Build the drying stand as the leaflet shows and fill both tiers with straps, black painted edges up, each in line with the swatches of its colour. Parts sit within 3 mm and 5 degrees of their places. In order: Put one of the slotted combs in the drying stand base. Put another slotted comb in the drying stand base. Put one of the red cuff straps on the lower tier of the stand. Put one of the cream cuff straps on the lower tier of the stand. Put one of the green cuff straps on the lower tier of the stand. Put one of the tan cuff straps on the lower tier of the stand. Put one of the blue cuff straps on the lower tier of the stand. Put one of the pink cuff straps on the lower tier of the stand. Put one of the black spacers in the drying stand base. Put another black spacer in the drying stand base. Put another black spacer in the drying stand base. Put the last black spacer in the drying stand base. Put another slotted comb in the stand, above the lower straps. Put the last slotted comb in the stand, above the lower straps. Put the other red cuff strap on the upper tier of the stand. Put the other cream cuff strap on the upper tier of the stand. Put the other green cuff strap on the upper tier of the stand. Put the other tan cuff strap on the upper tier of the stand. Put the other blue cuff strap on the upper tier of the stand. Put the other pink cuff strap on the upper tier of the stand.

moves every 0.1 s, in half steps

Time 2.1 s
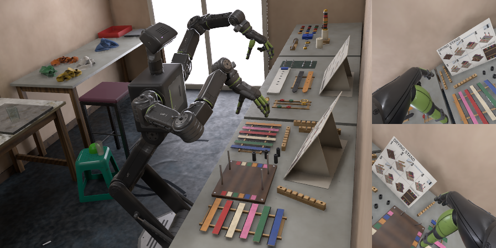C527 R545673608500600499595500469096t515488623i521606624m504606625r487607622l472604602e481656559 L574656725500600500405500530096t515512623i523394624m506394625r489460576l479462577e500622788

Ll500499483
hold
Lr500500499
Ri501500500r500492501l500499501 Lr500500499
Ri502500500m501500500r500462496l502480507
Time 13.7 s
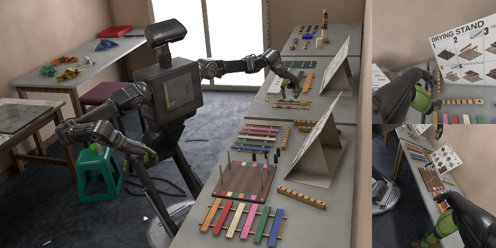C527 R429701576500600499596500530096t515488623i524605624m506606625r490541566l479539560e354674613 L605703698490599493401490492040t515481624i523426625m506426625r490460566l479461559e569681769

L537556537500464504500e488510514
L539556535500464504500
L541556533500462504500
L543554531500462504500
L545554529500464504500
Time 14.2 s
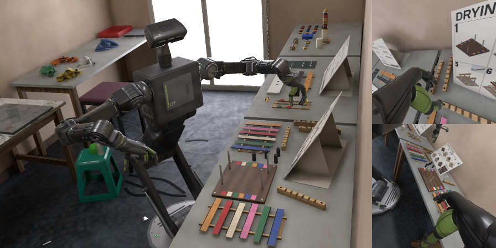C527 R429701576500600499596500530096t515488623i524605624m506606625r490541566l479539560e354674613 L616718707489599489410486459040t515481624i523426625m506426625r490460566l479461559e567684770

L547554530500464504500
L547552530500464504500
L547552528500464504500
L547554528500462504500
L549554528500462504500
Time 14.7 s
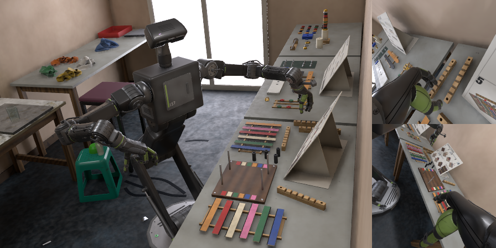C527 R429701576500600499596500530096t515488623i524605624m506606625r490541566l479539560e354674613 L629734715489598485430482431040t515481624i523426625m506426625r490460566l479461559e569688765

L549552528500464504500
L547552528500466502500
L543550525500466502500
L535540521500472502500
L526528515500480502500
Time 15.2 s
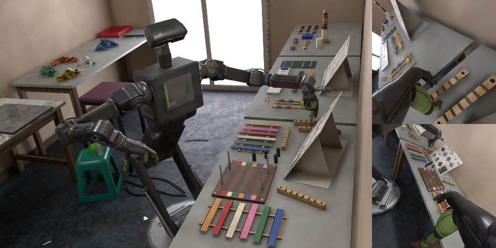C527 R429701576500600499596500530096t515488623i524605624m506606625r490541566l479539560e354674613 L641747722491598482455479413040t515481624i523426625m506426625r490460566l479461559e571696754

L514516508500488500500
hold
hold
hold
hold
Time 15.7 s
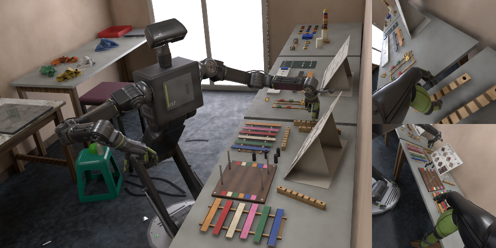C527 R429701576500600499596500530096t515488623i524605624m506606625r490541566l479539560e354674613 L643749723492598481459479411040t515481624i523426625m506426625r490460566l479461559e572697751

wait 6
L500496502
hold
hold
hold
L494514500
L490532498502500502500t500493500i500506500m500506500
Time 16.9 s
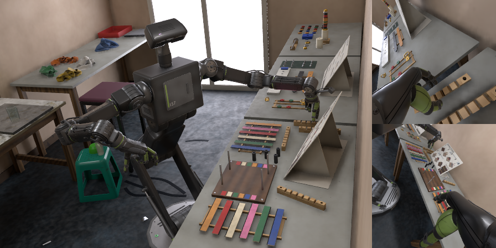C527 R429701576500600499596500530096t515488623i524605624m506606625r490541566l479539560e354674613 L642750723492598481459479411040t515481624i523426625m506426625r490460566l479461559e571697751

L492538496t500487500i500512500m500512500
L496532494t500487500i500512500m500512500
L496520496t500495499i500502500m500502499
Lt502484495i499507498m500507497r500500498l500499498
Lt503471488i498514495m499513494r500500497l500500497
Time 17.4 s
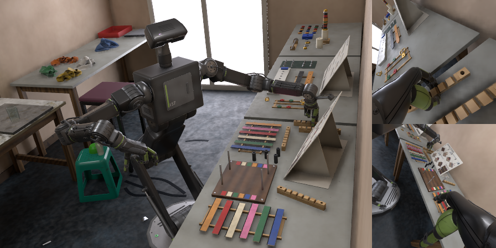C527 R429701576500600499596500530096t515488623i524605624m506606625r490541566l479539560e354674613 L641757722491598482460480411016t515467624i523436625m506436625r490460566l479461559e571700749

Lt504465483i497519493m499518492r500500497
Lt504467484r500500497l501500498
Lm500518492r500500497l501499498
Lt504468485m500517492r500500497l501499498
Lt504470486i499517493r500500497l500500498
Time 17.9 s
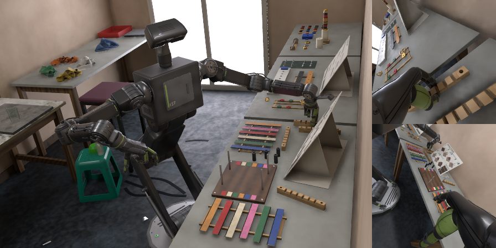C527 R429701576500600499596500530096t515488623i524605624m506606625r490541566l479539560e354674613 L641757722491598482460480411012t515465623i522438625m507438625r490460561l479460555e570700749

L500494500t503474489i499515495m498514494l500500498
L500474500t502477490i499513495m498513494r500499497l500500498
L498452502500502498500t502479492i498512496m498512495l500499498
L486438506500512498500t502481493i498511496m499511495
L472440507500522500500r499499499l500499499
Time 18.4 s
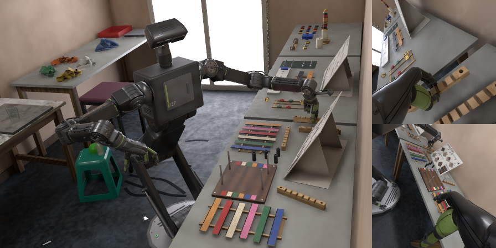C527 R429701576500600500596501530096t515488623i524605624m506606625r490541566l479539560e354674613 L640749722491598483456480412013t515465623i523438625m506438625r490459557l479459552e571697753

L462458509500530500500t501482493l500499499e488462564
L456480507500536500500t501481493r500499499
L454492507500540500500t502479492i499512496m499512495r500499499
L454496507500538500500t502477490i499513495m499513494
L454496507500538500500t502476490r500499499
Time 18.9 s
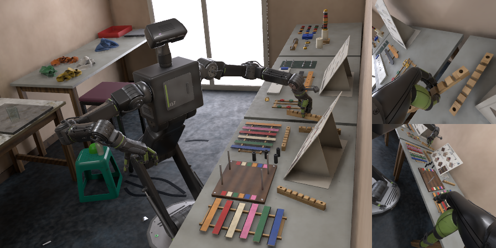C527 R429701576500600499596500530096t515488623i524605624m506606625r490541566l479539560e354674613 L629744724486598487430481431013t515466623i523438625m506438625r490458556l478458551e566687770

L454496507500538500500
L454496509500538500500
L454496509500538498500
L454496509500538498500
L454496509500538500500
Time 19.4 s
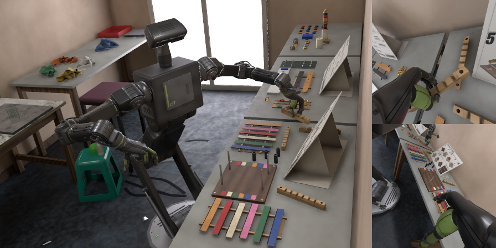C527 R429701576500600499596500530096t515488623i524605624m506606625r490541566l479539560e354674613 L616743726483598492410482460013t515466623i524438625m505438625r490457556l478458551e554691781

L454498509502538500500
L454498507502538498500
L454496507500538498500
L454496507500538500500e453502529
L454498507500538500500t502477491i498512496e453506525
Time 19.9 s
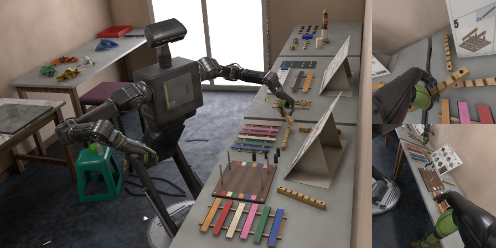C527 R429701576500600499596500530096t515488623i524605624m506606625r490541566l479539560e354674613 L603742728483598499402483494013t515466623i524438625m505438625r490457556l478458551e541694788

L454496503500538500500e450522514
L454496499500538500500e452522510
L456494495500538500500e458520507
L454494487500538500500e462522503
L457492479500538500500t502478492e472516503
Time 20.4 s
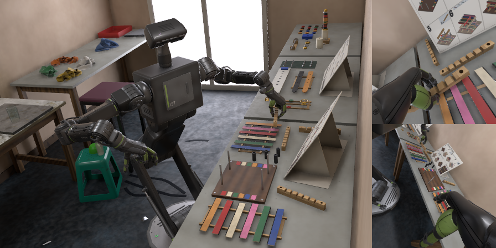C527 R429701576500600499596500530096t515488623i524605624m506606625r490541566l479539560e354674613 L591741727484599505406483529013t515466623i523438625m505438625r490457556l478458551e529700791

L457490469500538500500e482518495
L457488459500538500500e496518492
L458484441498540500500
L458480425498540500500t501479492i498511496m500511495
L459478415500538500500t501480492
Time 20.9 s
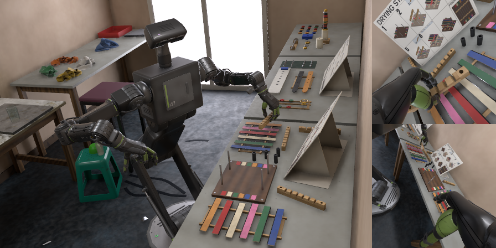C527 R428701576500600499596500530096t515488623i524605624m506606625r490541566l479539560e354674613 L579738714488599510422484561013t515466624i523438625m506438625r490457556l478458551e531702789

L461478413500538500500
L461478411498538502500
L459476411496538502500
L457476411498538500500t502478491i499512496m500512494
L459478415498536500500
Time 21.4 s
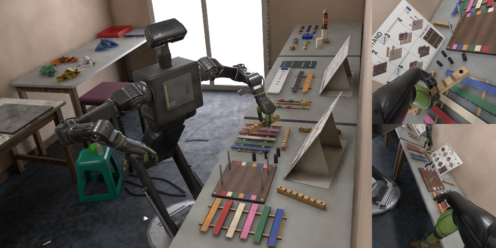C527 R429701576500600499596500530096t515488623i524605624m506606625r490541566l479539560e354674613 L568732690492599513449484585013t515466624i523438625m506438625r490457556l478458551e555692779

L468482431498528502500
L478486449498520502500
L483488459496516502500
L483488461496516502500e513538462
L476486449498522500500e506594436
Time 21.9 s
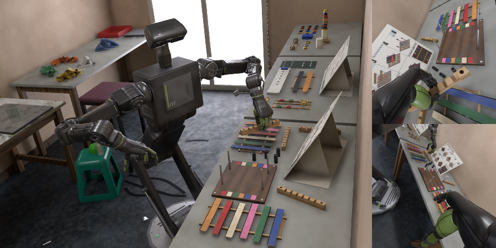C527 R429701576500600499596500530096t515488623i524605624m506606625r490541566l479539560e354674613 L562728676494599514468485593013t515465623i523438625m507438625r490457556l478458551e569683767

L466482429498532500500e509604402
L461476413498538500500
L459474411498538500500
L457474413498538500500
L457476415498538500500
